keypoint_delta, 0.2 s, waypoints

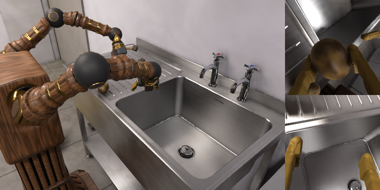R 10 513 868, -11 72 68, 99 2 14, 99. L -88 498 983, 26 75 -61, 33 -66 -67, 52. Camera 889, 0 54 84, 100 0 0

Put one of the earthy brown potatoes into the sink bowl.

R463490544477498477467494519 L519505485494495497508487483
